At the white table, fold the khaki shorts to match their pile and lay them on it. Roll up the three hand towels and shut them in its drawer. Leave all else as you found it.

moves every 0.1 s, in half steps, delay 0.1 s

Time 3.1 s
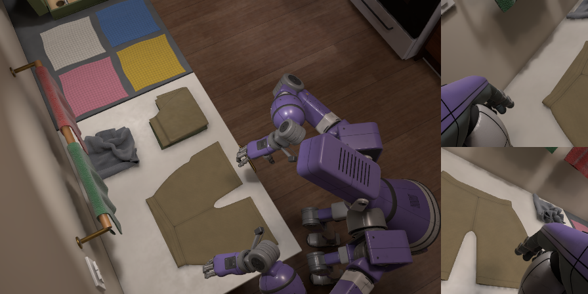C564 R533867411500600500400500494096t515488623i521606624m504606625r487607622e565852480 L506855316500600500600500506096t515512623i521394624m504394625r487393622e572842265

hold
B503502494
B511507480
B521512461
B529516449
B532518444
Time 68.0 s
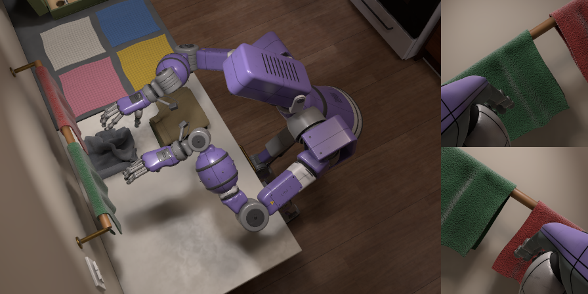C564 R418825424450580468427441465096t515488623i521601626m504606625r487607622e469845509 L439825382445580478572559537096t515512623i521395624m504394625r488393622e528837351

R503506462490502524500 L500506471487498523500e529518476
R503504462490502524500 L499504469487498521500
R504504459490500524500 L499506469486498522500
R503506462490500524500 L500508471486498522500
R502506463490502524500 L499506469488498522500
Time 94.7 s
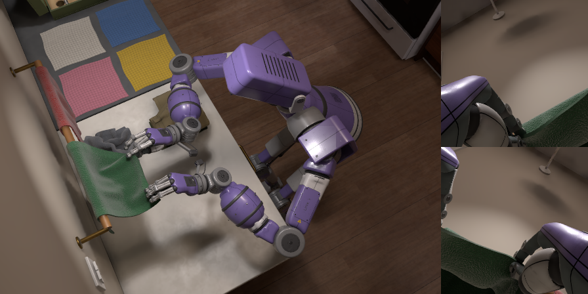C564 R434813394420521444481402491000t522566614i521580628m505539621r488568621e465841497 L450806362408521465518598510000t515464625i521449626m505450626r488453622e554841333

R521458513507500488500 L518458509506500487500
R519454511507500488500 L518456509507500488500
R518454509507500488500 L516456509507500488500
R518454509507500488500 L516454509507500488500
R518454509505500489500 L516454509507500488500
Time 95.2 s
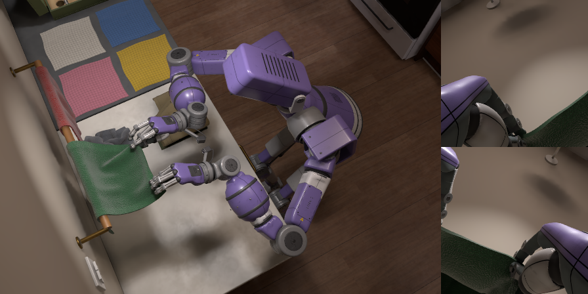C564 R440801397423533446471406484000t522566614i521580628m505539621r488568621e463832496 L455795364412533467529594516000t515464625i521449626m505450626r488453622e552831331

R516454509505500489500e494456494 L514454507507500488500
R514460507506500491500 L511460505505500489500
R511466505504500492500 L508468504503500493500e494464502
R507474503 L505474504502500496500
R504482502501500497500 L504482502502500496500
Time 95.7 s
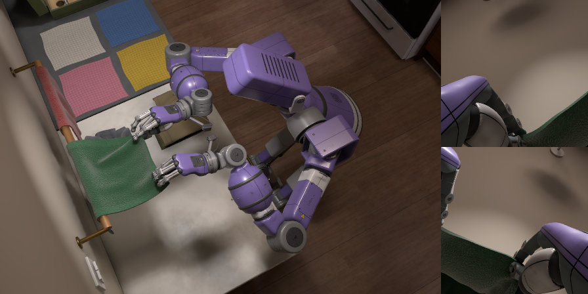C564 R443791398426541447464409481000t522566614i521580628m505539621r488568621e462823495 L458786366415541468537591519000t515464625i521449626m505450626r488453622e550822331

hold
hold
R500500500
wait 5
B495500500
B484500500
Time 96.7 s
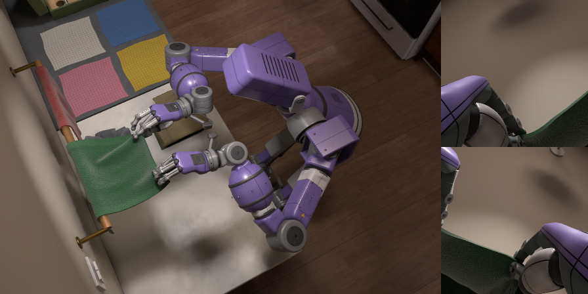C564 R443791398426541447463409481000t522566614i521580628m505539621r488568621e463822495 L458785366415542469538590520000t515464625i521449626m505450626r488453622e550821332

B469501501
R509494506500500500500 B455501501
B446501501
B442502501
B442502501
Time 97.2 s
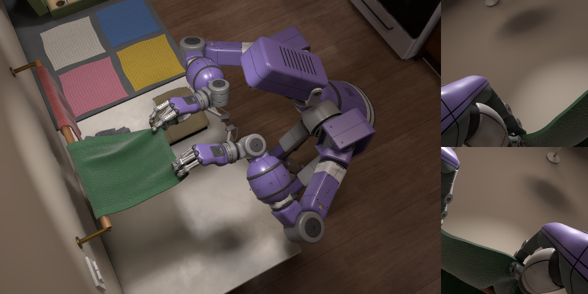C564 R465790409426542447463409480000t522566614i521580628m505539621r488568621e484822505 L480785376415542468538591520000t515464625i521449626m505450626r488453622e572821342

B448501501
B459501501
B473501500
B488500500
R494504494
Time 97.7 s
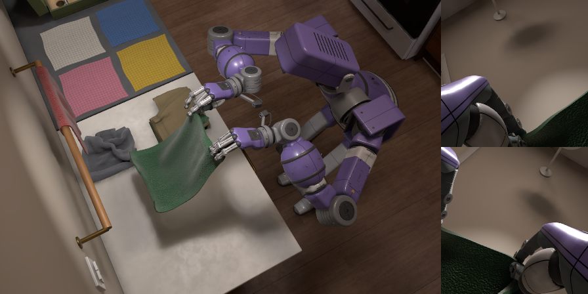C564 R483790417426541447463409481000t522566614i521580628m505539621r488568621e501822513 L498784385415542468537591520000t515464625i521449626m505450626r488453622e590821351

hold
hold
L503498501
hold
hold
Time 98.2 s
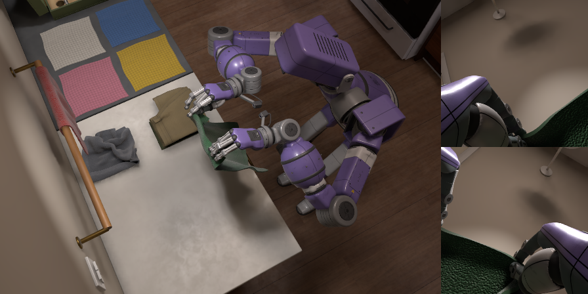C564 R482790417426542447463409480000t522566614i521580628m505539621r488568621e501822513 L497785384415542468538591520000t515464625i521449626m505450626r488453622e589821350

hold
hold
hold
hold
hold
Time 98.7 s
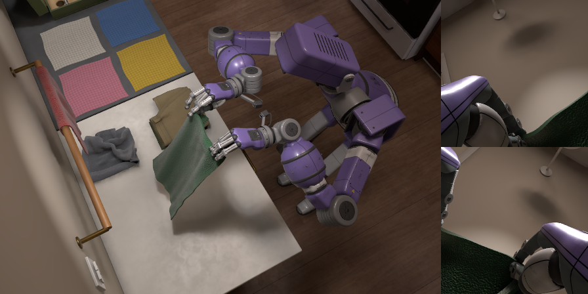C564 R482790417426542447463409480000t522566614i521580628m505539621r488568621e501822513 L497785384415542468538591520000t515464625i521449626m505450626r488453622e589821350

hold
hold
hold
hold
hold
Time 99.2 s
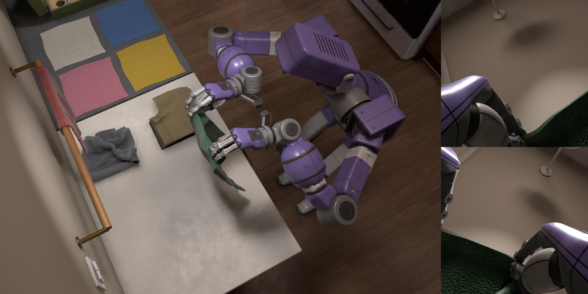C564 R482790417426542447463409480000t522566614i521580628m505539621r488568621e501822513 L497785384415542468538590520000t515464625i521449626m505450626r488453622e589821350

hold
hold
hold
hold
hold
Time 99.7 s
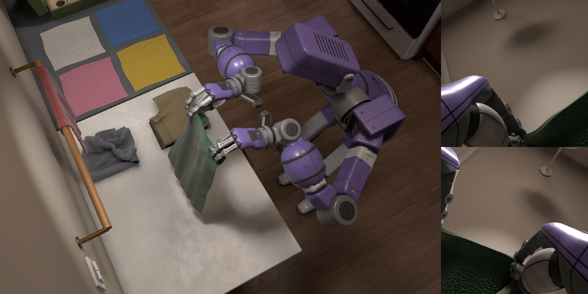C564 R482790417426542447463409480000t522566614i521580628m505539621r488568621e501822513 L497785384415542468538590520000t515464625i521449626m505450626r488453622e589821350

hold
hold
hold
hold
hold
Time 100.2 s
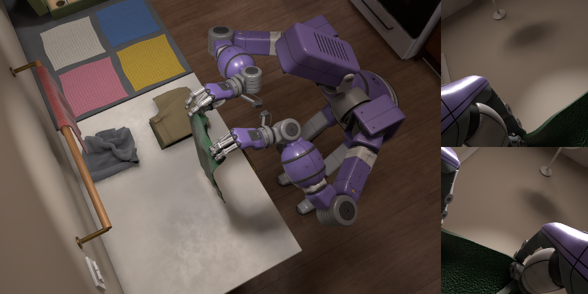C564 R482790417426542447463409480000t522566614i521580628m505539621r488568621e501822513 L497785384415542468538590520000t515464625i521449626m505450626r488453622e589821350

hold
hold
hold
hold
hold
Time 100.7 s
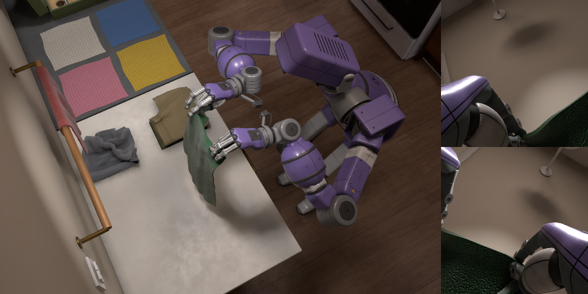C564 R482790417426542447463409480000t522566614i521580628m505539621r488568621e501822513 L497785384415542468538590520000t515464625i521449626m505450626r488453622e589821350

hold
hold
hold
hold
R491500494 L492500496
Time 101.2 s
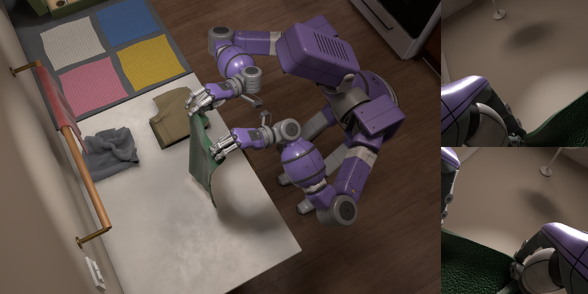C564 R482790417426542447463409480000t522566614i521580628m505539621r488568621e501822513 L497785384415542468538590520000t515464625i521449626m505450626r488453622e589821350

R481500489 L481500489
R470502484502500499500 L469502482
R464502478 L462502480502502499500
R459502475 L458502477
R456502474501500497500e500496486 L456502474
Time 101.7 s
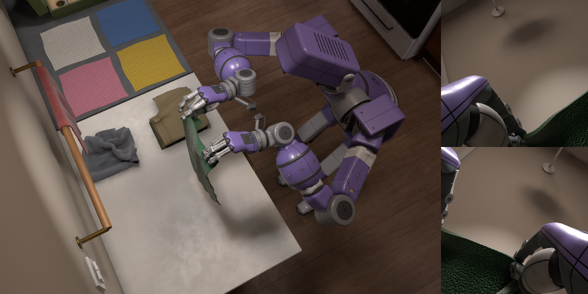C564 R474791412427542447462410480000t522566614i521580628m505539621r488568621e501823510 L489785380415543469538590520000t515464625i521449626m505450626r488453622e587822352

R455504472e499496484 L455504472501500497500
R455504472e499500481 L455506472e487496506
R456506474e501502480 L456506474e487498506
R456502474500500500500 L457504471e487498509
R455508472502502499500 L455508472502500499500
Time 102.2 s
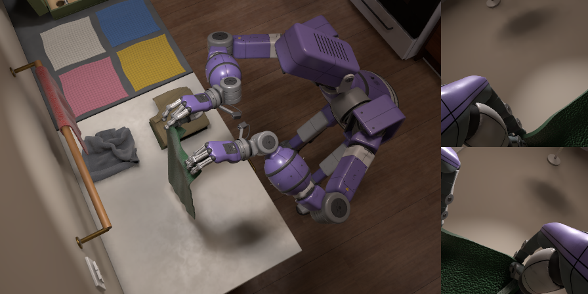C564 R463792405427544447461410479000t522566614i521580628m505539621r488568621e501822505 L478786373416544469540590521000t515464625i521449626m505450626r488453622e583821354

R457508471 L455508472
R458508473501500497500 L456508474502502499500
R456508474 L458506473
R456508474 L458508473501500497500
R458508473502500499500 L458508473
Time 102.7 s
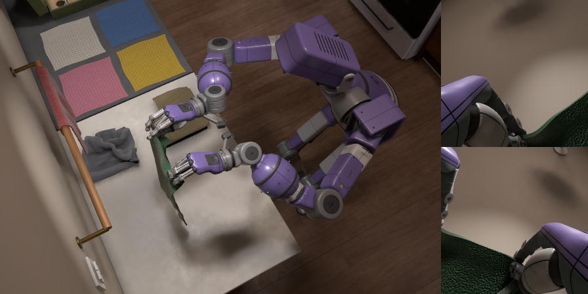C564 R451794398428546448459411479000t522566614i521580628m505539621r488568621e501823498 L466788366416546470541589521000t515464625i521449626m505450626r488453622e578822358

R461508473e503490472 L458508473
R459508475501500497500 L458510473500500500500e481492515
R458510473 L459512475502500499500
R461512473 L461512473
R461516473502500499500 L458516473502500499500
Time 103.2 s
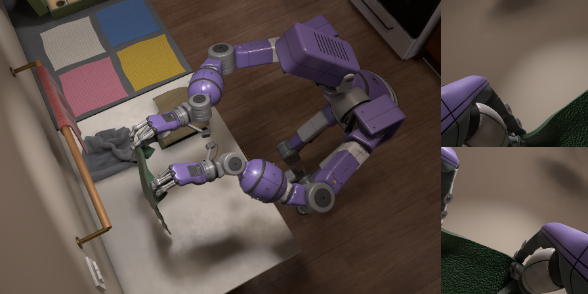C564 R440797391429548449458412478000t522566614i521580628m505539621r488568621e502822489 L454791358417547471542588522000t515464625i521449626m505450626r488453622e571820363

R458518473 L458516473501500497500
R459518472 L459518472
R461520473499500498500 L459520472502500499500
R466518477501500497500 L466520475502500499500
R472514480 L473514482
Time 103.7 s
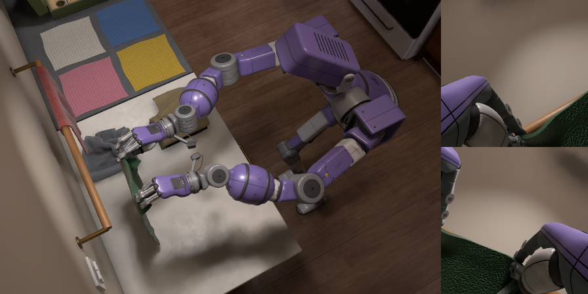C564 R428802383430549449456413477000t522566614i521580628m505539621r488568621e506821478 L442797350418549471544587523000t515464625i521449626m505450626r488453622e564818371

R481510486 L481510486
R489506491 L487506492
R495502496 L495504496
L499500498
hold
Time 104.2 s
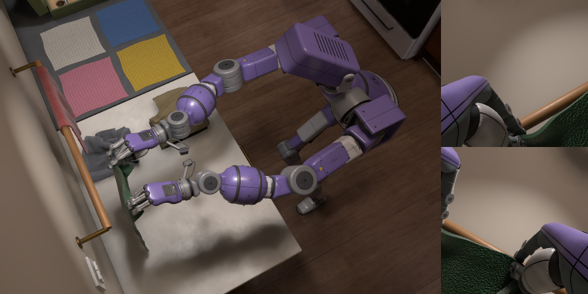C564 R425804381430549449456413477000t522566614i521580628m505539621r488568621e508820473 L439798348418549471544587523000t515464625i521449626m505450626r488453622e561817374

R500500500
hold
R500504500 L500504500
R500510500502500499500 L500512500501500497500
R501520502501500497500 L501522502502500496500
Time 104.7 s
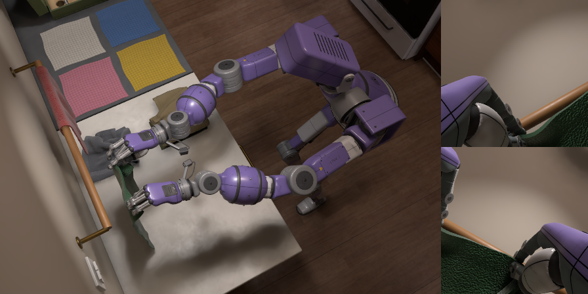C564 R425805381430550449456413476000t522566614i521580628m505539621r488568621e508820473 L439799348418550471544587523000t515464625i521449626m505450626r488453622e561818374

R504530502502500496500e495512511 L504530502502500496500
R505538504502500496500e493514514 L506538501502500496500
R508540504502500496500 L507540503502500496500
R511542505504500495500 L509540506502500496500
R512538507503500493500 L512538507503500493500e515518483
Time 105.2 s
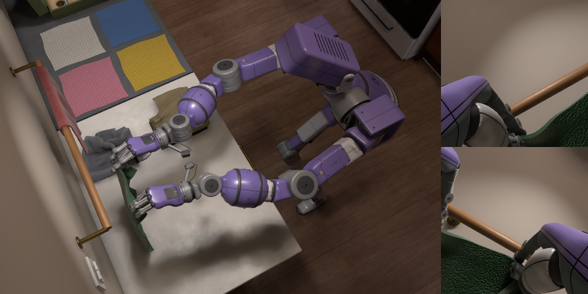C564 R426814381431553450453415475000t522566614i521580628m505539621r488568621e506825477 L441808349420553472547585525000t515464625i521449626m505450626r488453622e563824371

R514536507501500494500 L513538508503500493500e518518483
R518534509502500496500 L517536508504500495500e521520481
R521534510504500495500 L519536511504500495500e521520481
R523534513503500493500 L522534512503500493500
R526534514503500493500 L523534513
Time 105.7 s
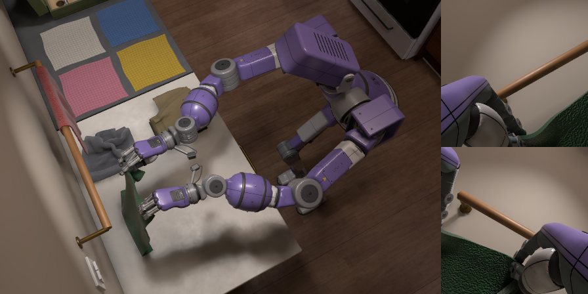C564 R431823384434557452449418473000t522566614i521580628m505539621r488568621e505831483 L445818351423557473551582527000t515464625i521449626m505450626r488453622e569829366

R527532515504500495500 L526534514503500493500
R529530514504500495500 L529532514503500493500
R527530515503500493500 L529530514504500495500
R529532514503500493500 L527532515504500495500
R527532515503500493500 L527532515503500493500
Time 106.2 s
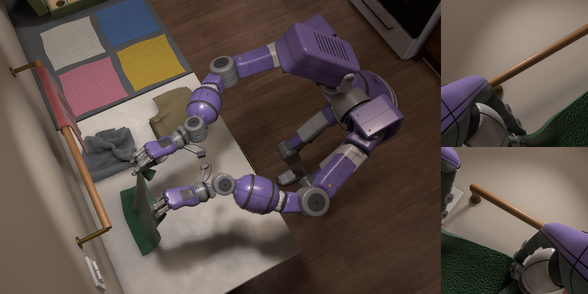C564 R440833389437563454444422471000t522566614i521580628m505539621r488568621e504837490 L453828356426562475555578529000t515464625i521449626m505450626r488453622e575835361

R527530515504500495500e497510524 L526532514503500493500
R527530515504500495500e497508524 L526532514503500493500
R528530513503500493500 L526532514504502495500
R528532513503500493500 L526530514504502495500e523508487
R529530514504500495500 L526532514503500493500
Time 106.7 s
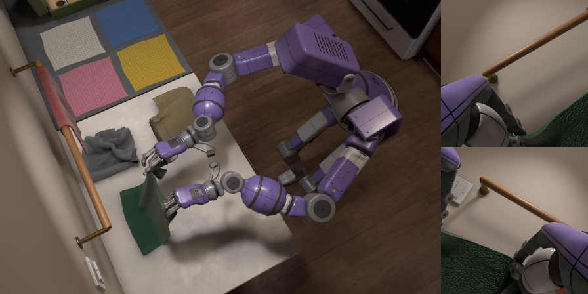C564 R448842392441567455440426469000t522566614i521580628m505539621r488568621e504840496 L461837359429567477560574531000t515464625i521449626m505450626r488453622e581840358

R527530515504500495500 L526530514503500493500
R527530515503500493500 L527532515503500493500
R529528514503500493500 L526528514503500493500
R529528514503500493500 L528530513503500493500
R529528514503500493500 L529530514504500495500
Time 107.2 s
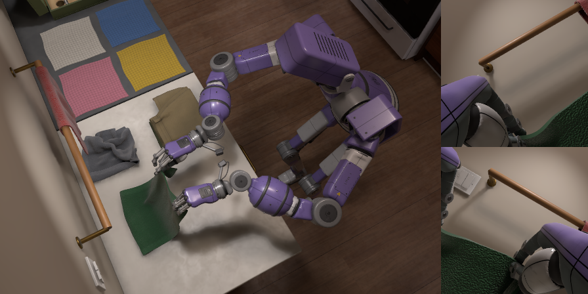C564 R455849396444571457437430467000t522566614i521580628m505539621r488568621e505845500 L467844363433571478563570533000t515464625i521449626m505450626r488453622e586843356

R527528515504500495500 L527528515504500495500
R528530517504500495500e501508519 L527530515504500492500
R528530517503500493500 L527530515503500493500e516502492
R529528514503500493500 L529530514503500493500
R529528514503500493500 L529528514503500493500
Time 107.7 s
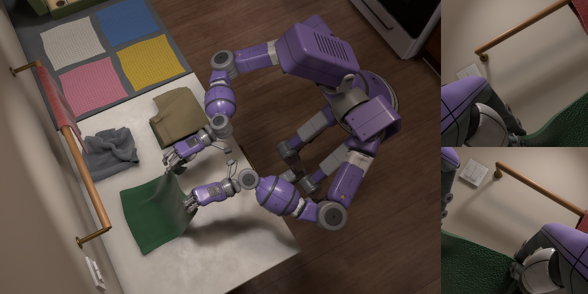C564 R462857401448575459433434465000t522566614i521580628m505539621r488568621e505848505 L475852367436575480567566535000t515464625i521449626m505450626r488453622e591846354

R530528516504500495500 L529530514503500493500
R529528514504498495500 L527528515504500495500
R529528514504500492500 L527528515506500494500
R530528516504500492500 L529530514504500492500t506455475i496527485m501514492
R530526516503500493500 L529530514503500493500
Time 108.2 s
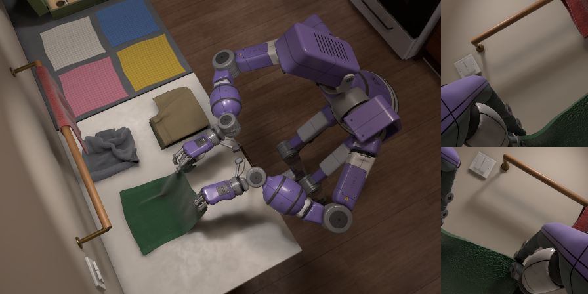C564 R471865405453579462429440463000t522566614i521580628m505539621r488568621e507852509 L484861371441579483571560537000t515464625i522449626m504450626r488453622e596849353

R529528514503500493500e503508512 L527528515503500493500
R529530514504500495500e503506512 L529530514503500493500
R527528515504500495500 L527528515503500493500
R528528517503500493500 L527530515503500493500
R530528516504500492500 L529528514504500492500
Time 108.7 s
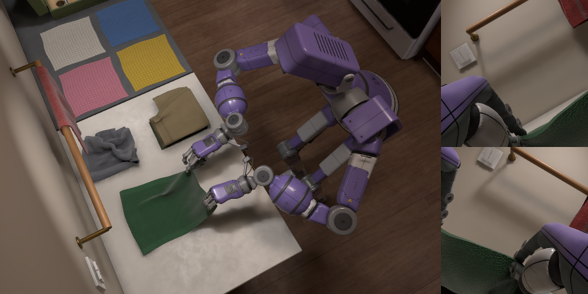C564 R479872409457582463426444462000t522566614i521580628m505539621r488568621e509855512 L491868375445582485574556538000t515464625i522450626m502451625r488453622e601852353

R529526514504500492500 L529528514504500492500m503514493e517502496
R532528515503500493500 L530530516503500493500e517502496
R530528516504500495500 L528530517503500493500
R530528516506500494500 L528528517504500492500m502514492
R530526516504500492500 L529528514504500492500
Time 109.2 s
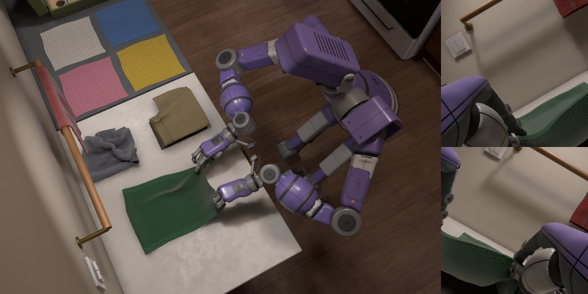C564 R487880413462586466423450460000t522566614i521580628m505539621r488568621e511858515 L499876380451586488577550540000t516465625i522450626m504451626r488453622e605853352

R530526516503500493500 L529528514503500493500
R530526516503500493500e504508509 L530528516503500493500
R529526514503500493500e503506508 L527526515504500495500
R523522513504500495500 L523524513504500495500
R518516509502500496500 L518518509502500496500
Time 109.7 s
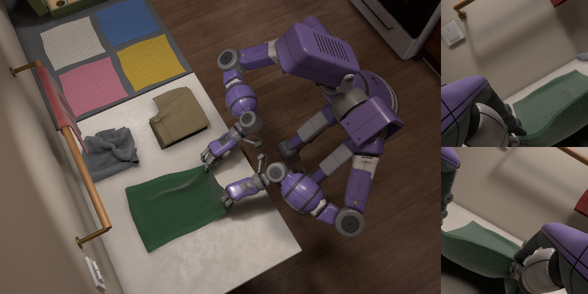C564 R495887418467589469421456458000t522566614i521580628m505539621r488568621e512861517 L507884384455589491579544542000t516465625i522450626m504451626r488453622e609856352

R513512508 L513512506502500496500
R509508506501500497500 L509508503
R504504502
hold
hold
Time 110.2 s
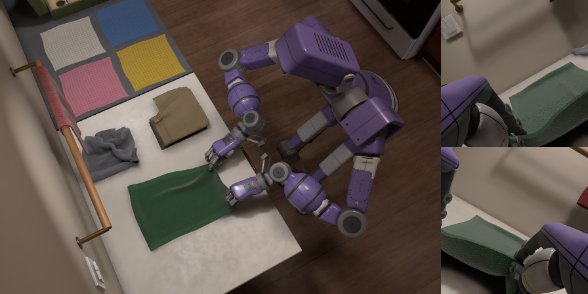C564 R498889419469590469420458458000t522566614i521580628m505539621r488568621e513862518 L510886385457590492580542542000t516465625i522450626m504451626r488453622e610856352

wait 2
R506502501499500503500 L504504502497500502500
R511506505498500508500 L509506506494500506500
R516512509496502512500 L516510509494500509500
R517514510494502513500 L521512510493500512500
R519516511493500514500 L525514512492498513500e522514504
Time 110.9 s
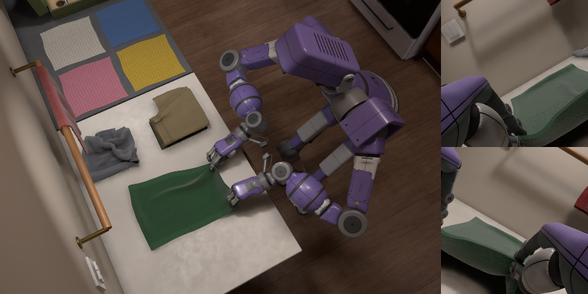C564 R500891420463587468422452459000t522566614i521580628m505539621r488568621e516865519 L512888386453587488578548540000t516465625i522450626m504451626r488453622e614859353

R521516513493500514500 L525512512492498513500
R523516513493500514500t498511492 L525512512493500514500
R523514513494500513500 L525512512493500514500
R523514513494502513500e514514507 L526512514493500512500
R523512513493502512500 L523512513493500512500
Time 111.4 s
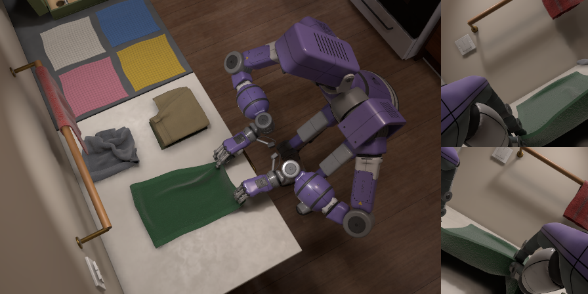C564 R505895423452579463429440463000t522566614i521580628m505539621r488568621e520870522 L518891389442579482571560537000t516465625i522450626m504451626r488453622e620863355

R521512510494500509500 L521510510495500511500
R517510508497498507500 L518506509496500508500
R512506507498500504500 L513504506
R509504506498500504500 L509504503499500503500
L504502502499500503500
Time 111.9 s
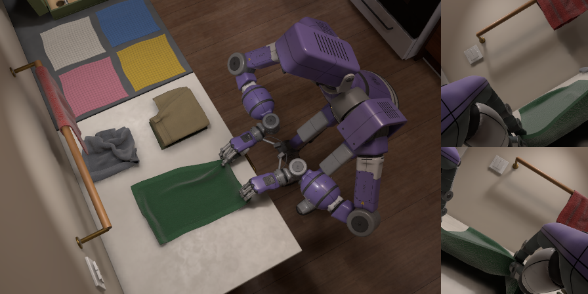C564 R510897426446574460434433466000t522566614i521580628m505539621r488568621e523872524 L523892391437575479566566535000t516465625i522449626m504451626r488453622e624865357

R500500500500500500500
hold
hold
Rm500497498
R497498499t497499499i500492499m500505501
R494496499t494475508i500492498m499516503r500502500
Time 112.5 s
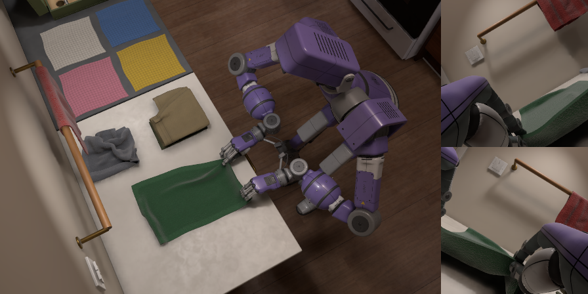C564 R510897426446574460434433466000t522566613i521580628m505539620r488568621e523872524 L523892392436574479566567534000t516464625i522449626m504451626r488453622e624866357

R493494497t494463511i500491498m499528506r500503500
R493494497t493455511i500493498m499527505r500503500
R493494497t492459506m500522503
R493494497t497482501m500519500
R493494497t499498500i500499499m500516500
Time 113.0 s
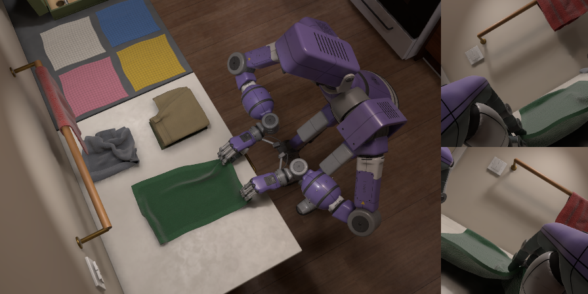C564 R508895425446574460434433465040t514516624i521572626m504570624r488572622e522872524 L523892392436574479566567534000t516464625i522449626m504451626r488453622e624866357

R493494497t501506500i500498499m500512500
R494494499i500497499
R496496501m500502501
R497498499m500498501
Rm500493501
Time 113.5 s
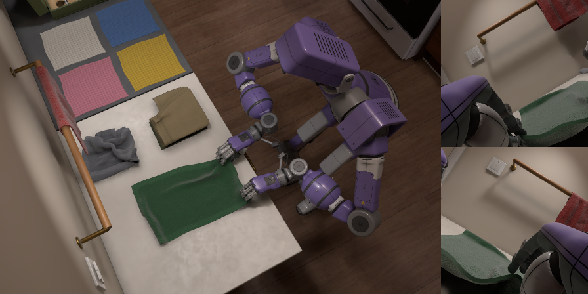C564 R507894425446574460434433466038t515522624i521570625m504580625r488572622e522871524 L523892392436574479566567534000t516464625i522449626m504451626r488453622e624866357

Ri500501500m500491500
Ri500501501
hold
hold
hold
R495500503
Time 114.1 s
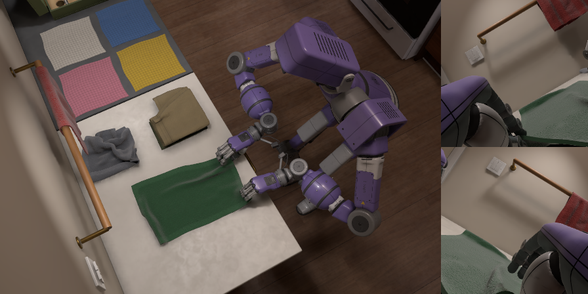C564 R507894425446574460434433465034t515522624i521571626m504572625r488572622e522871524 L523892392436574479566567534000t516464625i522449626m504451626r488453622e624866357

R490500507
R488500508
R488500508e493488507
R488500508
R489500505
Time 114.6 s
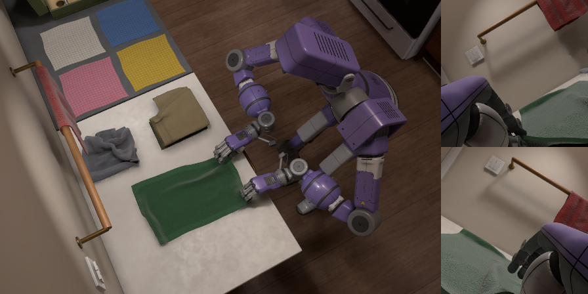C564 R504894427446574460434433465034t515522624i521571626m504572625r488572622e521869526 L523892392436574479566567534000t516464625i522449626m504451626r488453622e624866357

R492500503
hold
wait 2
Rt500502500i500496500m500498500r500497500
R501500502t500505500i500494500m500495500r500495500
Ri500494500r500495500
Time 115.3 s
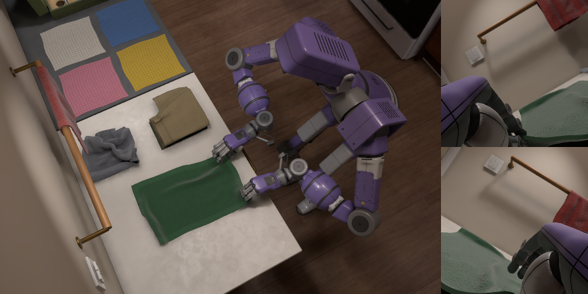C564 R503894427446574460434433466032t515523624i521569626m504571625r488570622e520868527 L523892392436574479566567534000t516464625i522449626m504451626r488453622e624866357

Rt500505500i500493500m500495500r500495500
Rt500504500i500494500m500495500r500495500
Rt500504500i500493500m500495500r500495500
Rt500504500i500493499m500495500r500495500
Rt500504500i500493499m500495500r500495500
